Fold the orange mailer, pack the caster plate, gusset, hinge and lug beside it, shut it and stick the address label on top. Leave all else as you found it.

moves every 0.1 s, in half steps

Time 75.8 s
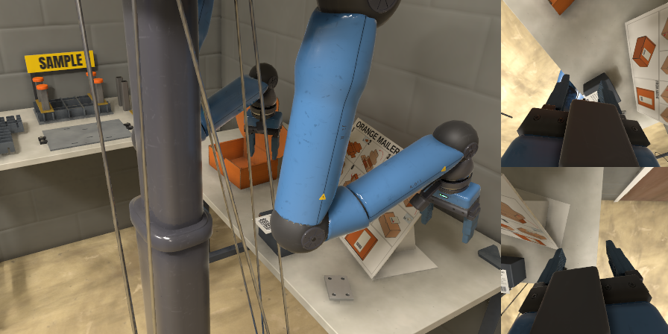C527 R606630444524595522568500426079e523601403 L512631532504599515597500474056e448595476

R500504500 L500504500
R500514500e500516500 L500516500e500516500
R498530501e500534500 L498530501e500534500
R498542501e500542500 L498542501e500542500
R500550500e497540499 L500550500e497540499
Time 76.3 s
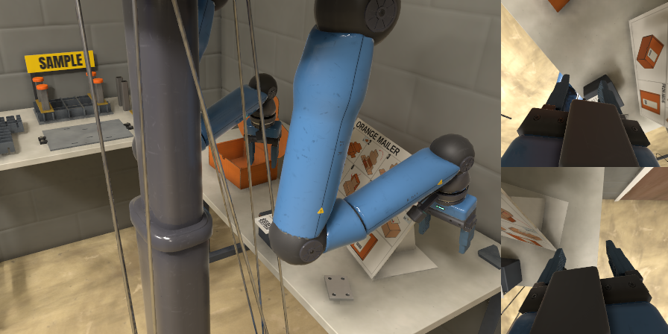C527 R606638444524595522568500426079e522607402 L512639532504599515597500474056e448601476

R502550499e497540499 L502548499e497538499
R502542499e500540500 L502540499e500540500
R500538500e500540500 L500540500e500540500
R500536500e500540500 L500538500e500540500
R500538500e500540500 L500538500e500540500
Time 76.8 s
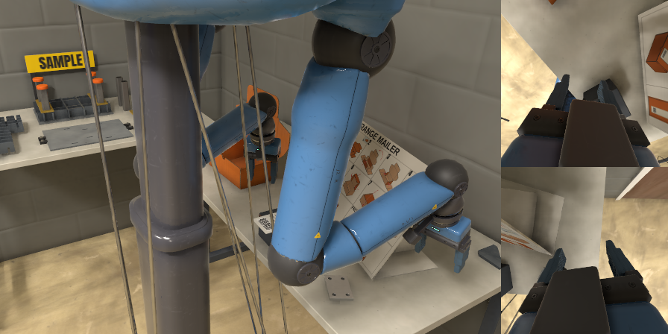C527 R607650444524595522568500426079e522618402 L512651532504599515597500474056e448612476

R500540500e500540500 L500538500e500540500
R500536500e500540500 L500536500e500540500
R500526500e504540503 L500526500e504542503
Re504526503 L500512500e504526503
R500502500
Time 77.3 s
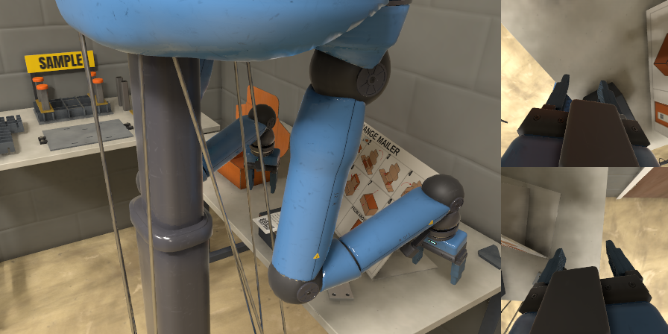C527 R607657444524595522568500426079e523628403 L512657532504599515597500474056e448622476

hold
hold
hold
R542510534500488500500
R585518568500478500500
R603520580500474500500
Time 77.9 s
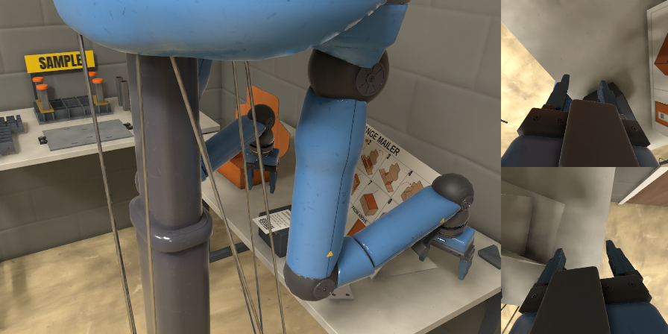C527 R615659451522595524574500432079e533629407 L511657532504599515597500474056e448622476

R603520580500474500500
R600518580500474500500
R598518579502474499500
R598518579501474497500
R597518577501474497500
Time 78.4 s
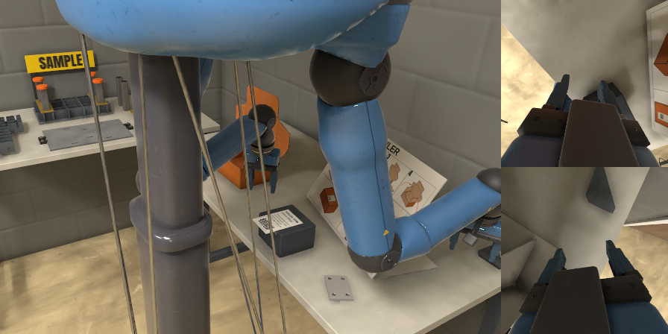C527 R641664471516595528587500451079e564624422 L512658532504599515597500474056e448622476

R595516574502476499500
R590516569500476500500
R561510549499484498500
R524502519501494497500
hold
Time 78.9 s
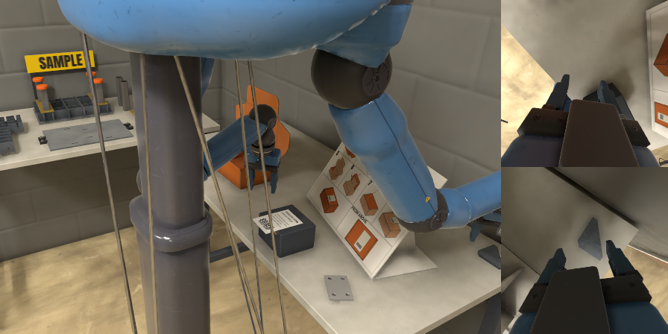C527 R662668488510595530595500469079e585611433 L512658532504599515597500474056e448622476

hold
hold
hold
hold
R501502502
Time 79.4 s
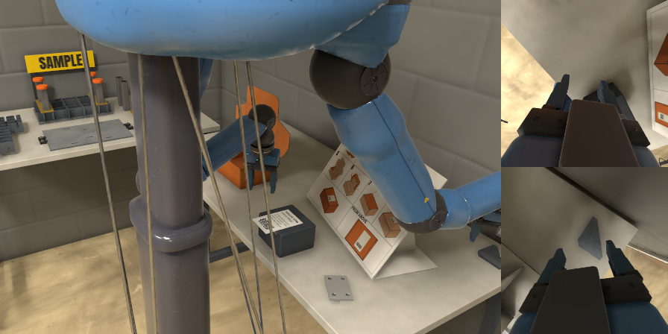C527 R661668488510595531595500468079e584611433 L512658532504599515597500474056e448622476

hold
hold
R509518495
R515536494
R514542501
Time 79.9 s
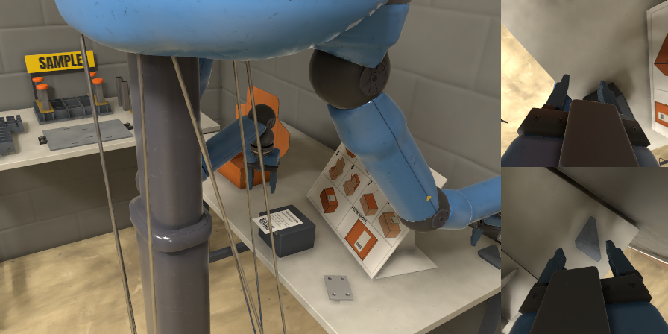C527 R663672488510595531595500469079e586610433 L512658532504599515597500474056e448622476

R508540510
R504534511500498500500
R502522508
R499510503
hold
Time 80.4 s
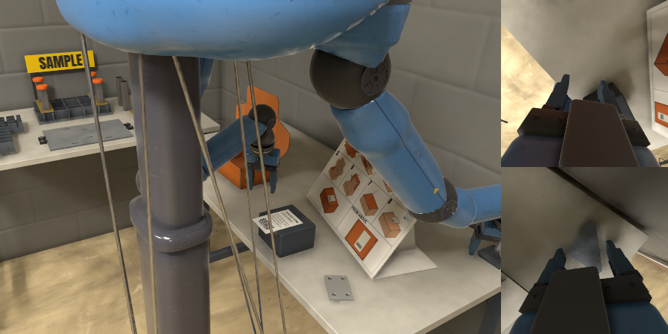C527 R664680490510595531595500469079e590607436 L512658532504599515597500474056e448622476

R500500500
hold
R500500500500500500460
R500500500500500500460
R500500500500500500460
hold
R500500500500500500460
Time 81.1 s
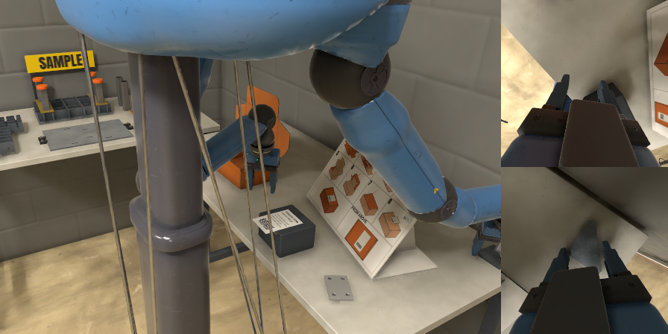C527 R665680490510595531595500469057e590606436 L512658532504599515597500474056e448622476

R498500501500500500460
R498500501500500500490
R500500500500500500490
R500500500500500500490
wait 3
R500498500
R500486500
R499470498
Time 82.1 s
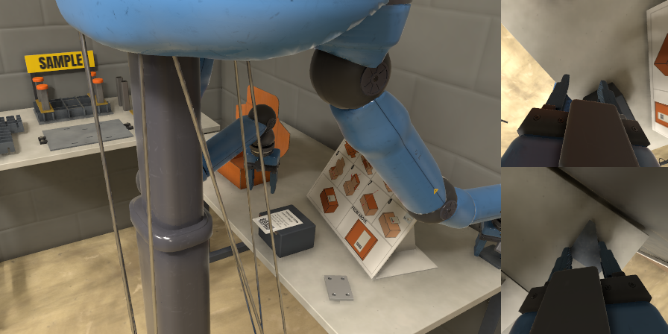C527 R664680490510595531595500469052e589607435 L512658532504599515597500474056e448622476

R497444486
R485428467
R454442450
R424464439
R406474433
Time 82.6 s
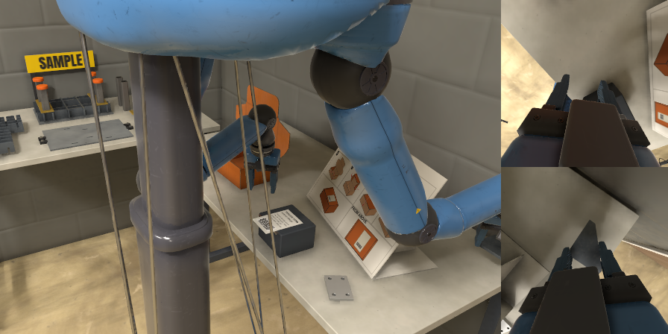C527 R655666480510595531595500469052e577617427 L512658532504599515597500474056e448622476

R399474428
R395472425
R395472425
R397472424
R398472426
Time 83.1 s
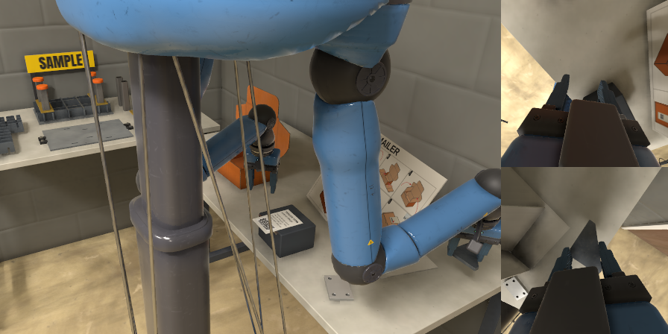C527 R627658459511594531595500469052e550628413 L512658532504599515597500474056e448622476

R427480449
R469492481
hold
hold
R502500499
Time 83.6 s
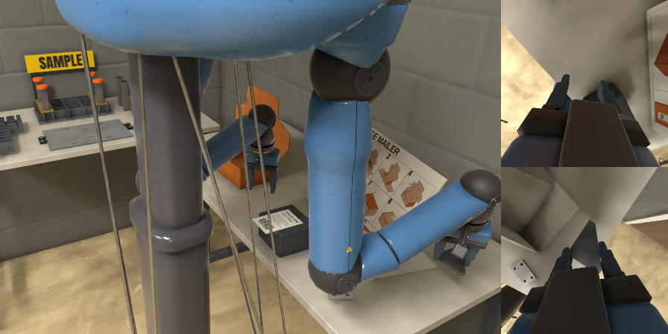C527 R618656452510595531595500469052e541629410 L512658532504599515597500474056e448622476

B499502497
B497506490
B495511482
B493517473
B490523465
